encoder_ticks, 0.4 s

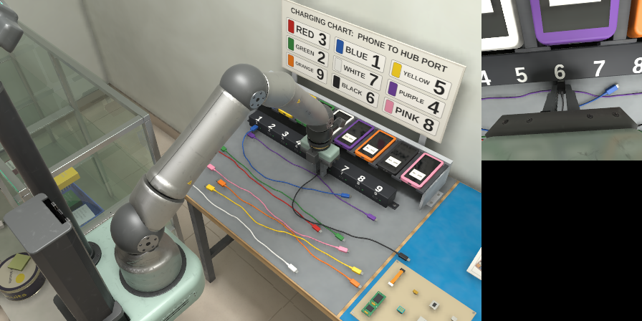R joints 11 47 8 93 -9 36 1, 621 -55 849, 8 -1 -100, 1 -100 1, 15. Torso joints 535. Base. Camera -172 -628 1879, 45 54 -71, 72 -69 -7
2169,2578,2133,3105,1943,2460,2057,15,535,0,0,2048

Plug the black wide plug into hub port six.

2169,2594,2136,3072,1946,2477,2054,0,534,0,0,2048
